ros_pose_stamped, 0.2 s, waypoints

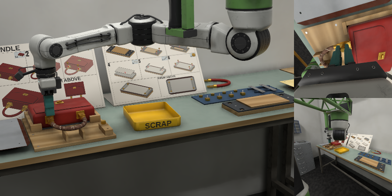R 737 520 71, 0 0 -100, 97 -24 0, 14. Base. Camera -758 1048 563, 82 -50 -28, -53 -85 -4
pose: {position: {x: 0.7368, y: 0.5200, z: 0.0713}, orientation: {x: 0.787, y: 0.616, z: 0.001, w: 0.001}}
gripper: {position: 0.0139}
base: {forward: 0.0000, left: 0.0000, turn_left: 0.000}

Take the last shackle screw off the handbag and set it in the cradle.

pose: {position: {x: 0.7362, y: 0.5195, z: 0.0839}, orientation: {x: 0.788, y: 0.616, z: 0.001, w: 0.000}}
gripper: {position: 0.0000}
base: {forward: 0.0000, left: -0.0001, turn_left: 0.000}
